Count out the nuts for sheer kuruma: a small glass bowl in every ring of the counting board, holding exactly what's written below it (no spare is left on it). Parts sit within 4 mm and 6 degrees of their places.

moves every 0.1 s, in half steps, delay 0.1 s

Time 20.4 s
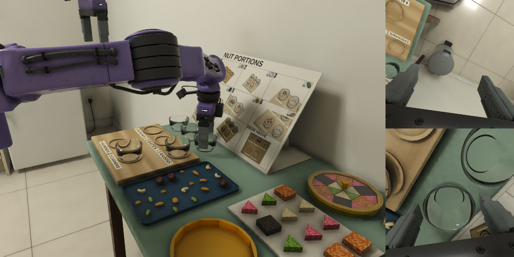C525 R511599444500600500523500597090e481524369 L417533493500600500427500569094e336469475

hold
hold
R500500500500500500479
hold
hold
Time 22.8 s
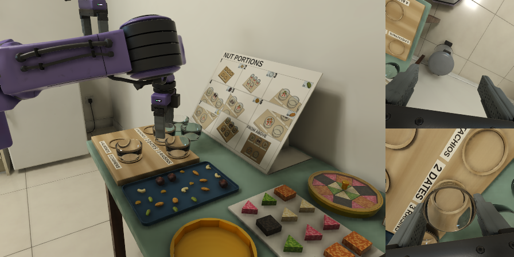C525 R478594447500600500523501597073e480518365 L417533493500600500427500569094e336469475

hold
hold
hold
R500502500500500500510
R500502500500500500509
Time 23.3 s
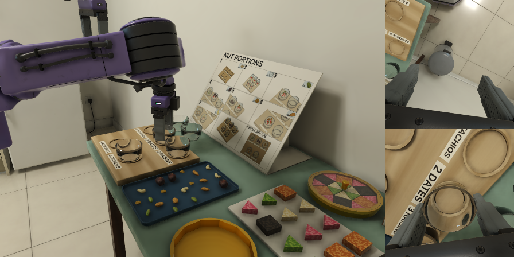C525 R478595447500600500523500597073e481519366 L417533493500600500427500569094e336469475

hold
hold
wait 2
R500480500
R501462502
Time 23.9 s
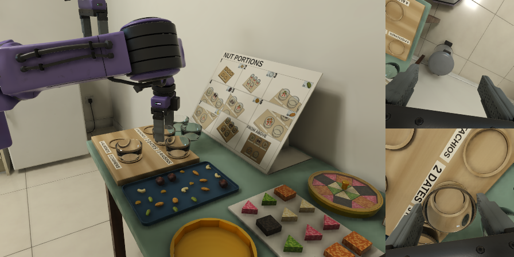C525 R478596447500600500523500597082e481519366 L417533493500600500427500569094e336469475

R506444506
R519442514500502500500
R552460540500506500500
R590486568500510500512
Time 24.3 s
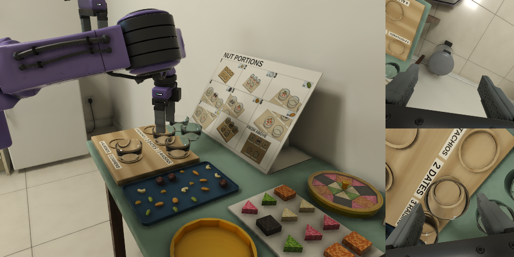C525 R479589447500600500523500597082e480516365 L417532493500600500427500569094e336469475

R609510584500512500500
R609522584500512500500
R577520560502510499500
R543512534
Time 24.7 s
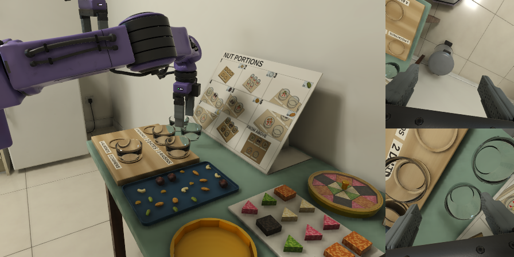C525 R493588459499600499529501596094e477518378 L417533493500600500427500569094e336469475

hold
R507502503
hold
hold
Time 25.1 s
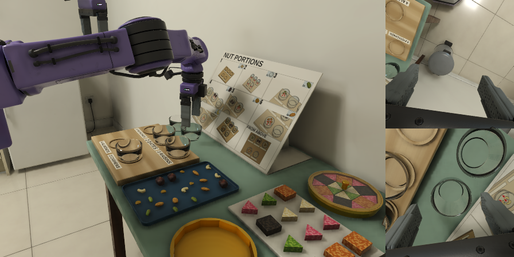C525 R499589463500600500532500595094e476520383 L417532493500600500427500569094e336469475

hold
hold
R503516501499500498496
R504534502
R504552502
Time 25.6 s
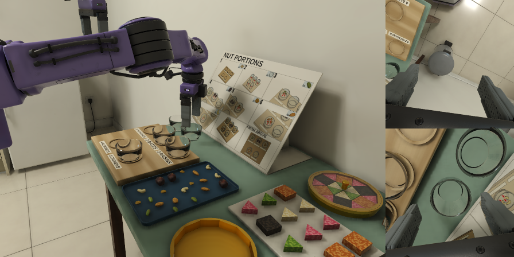C525 R499590463500600500532500595092e476520383 L417532493500600500427500569094e336469475

R504556502500500500500
R503544501
R500528500
hold
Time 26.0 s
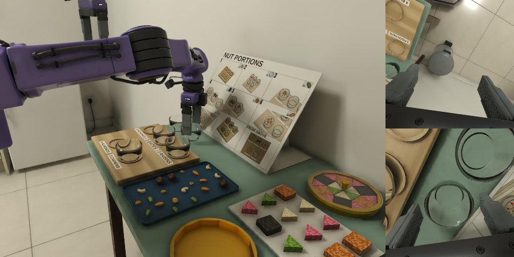C525 R500598463500600500531500595090e476524385 L417533493500600500427500569094e336469475

hold
R500502500
hold
hold
hold
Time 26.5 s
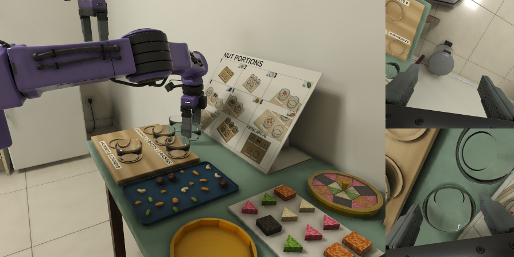C525 R499600463500600500531500595090e476525385 L417533493500600500427500569094e336469475

R500500500500500500479
hold
hold
hold
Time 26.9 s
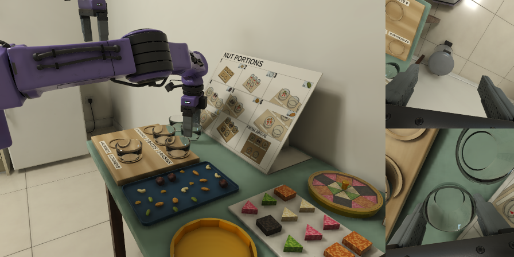C525 R500600463500600500531500595073e476525385 L417533493500600500427500569094e336469475

hold
R500500500500500500496
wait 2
R499468498
R496436500
R482398502500498500500
R457384504
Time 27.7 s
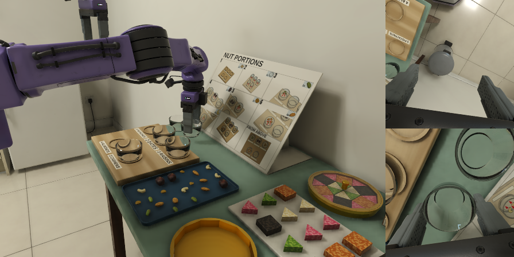C525 R499594463500600500531500595073e476523384 L417533493500600500427500569094e336469475

R414400508500494500500
R373430511500490500500e497460488
R347466514498488501500
R342496514498488501500
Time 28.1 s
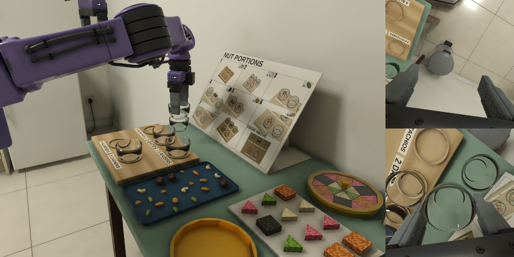C525 R486580465501600500528500596073e475514382 L417532493500600500427500569094e336469475

R376532511
R416566507501494502500
R457584504501496502500
R481586500
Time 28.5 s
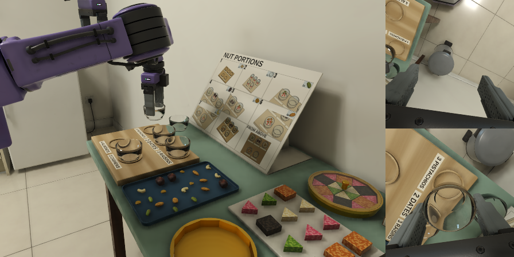C525 R468585466501600500524500597073e474514384 L417533493500600500427500569094e336469475

R493564500
R497540499
hold
hold
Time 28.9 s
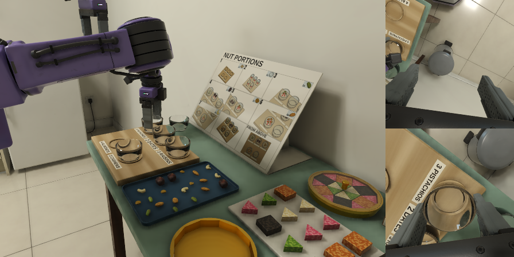C525 R466594466500600500523500597073e475520385 L417533493500600500427500569094e336469475

hold
hold
R500502500500500500510
R500502500500500500509
hold
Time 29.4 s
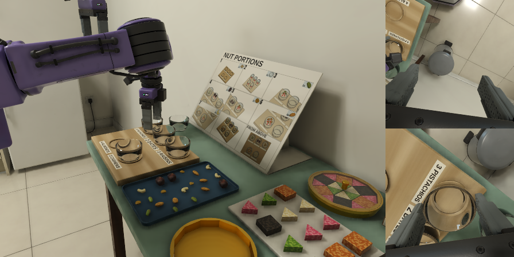C525 R466595466500600500523500597078e475520385 L417533493500600500427500569094e336469475

hold
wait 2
R500484500
R500470500
R504460502
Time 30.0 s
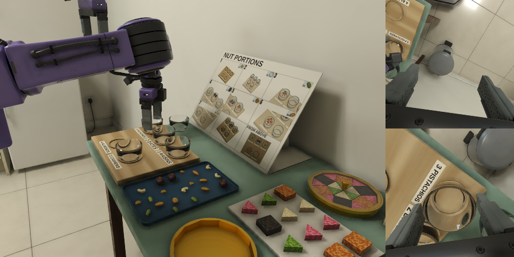C525 R466595466500600500523500597082e475520385 L417533493500600500427500569094e336469475

R513460508
R551470534500494500500
R591484563500490500512
R617498581500486500500
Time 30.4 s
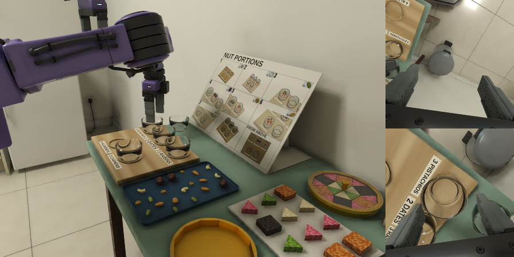C525 R470589469500600500522500598087e474518386 L417532493500600500427500569094e336469475

R617506581500486500500
R586508559
R548504531
hold
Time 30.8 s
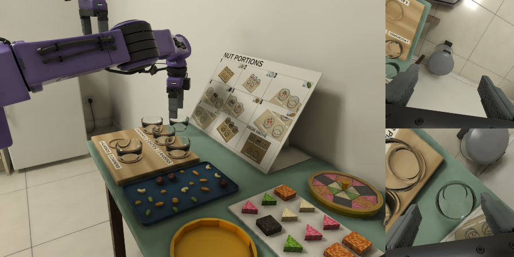C525 R487589481499600499515501599094e467522399 L417533493500600500427500569094e336469475

hold
hold
hold
R502518503500500500496
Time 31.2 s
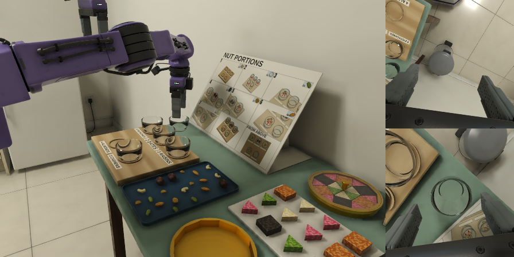C525 R488590481500600500515500599094e466523401 L417532493500600500427500569094e336469475

R502536506
R502552506
R500556504
R501544502
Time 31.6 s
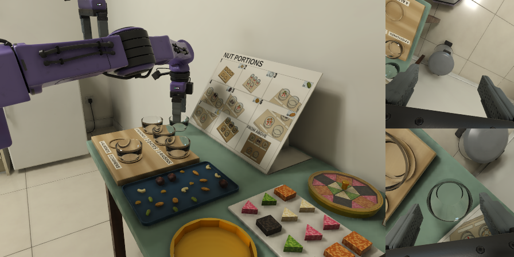C525 R488595482500600500515500599090e465526402 L417533493500600500427500569094e336469475

R500530500
hold
hold
hold
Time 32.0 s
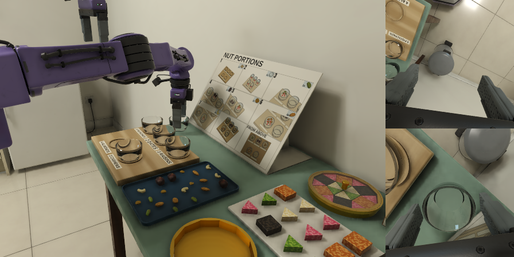C525 R488600482500600500515500599090e464529403 L417533493500600500427500569094e336469475

hold
R500500500500500500479
hold
hold
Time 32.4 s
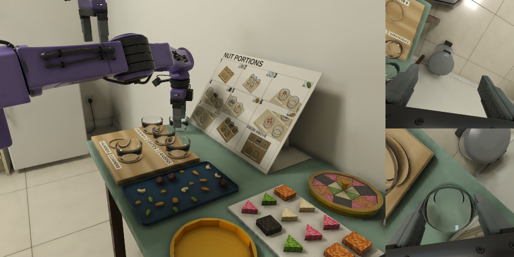C525 R488600482500600500515500599075e464529403 L417533493500600500427500569094e336469475

hold
hold
R500500500500500500496
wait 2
R500468500
R498436497
R481400481
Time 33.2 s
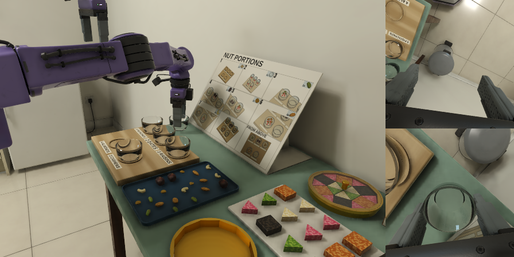C525 R488598482500600500515500599073e464529403 L417533493500600500427500569094e336469475

R458384461
R428400432
R404428407
R386460390
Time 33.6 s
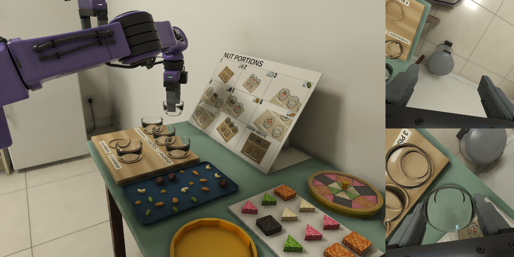C525 R482582476500600501515499599073e469518395 L417533493500600500427500569094e336469475

R375482381
R371494379e533482400
R370498380e526492412
R374504384e521500422
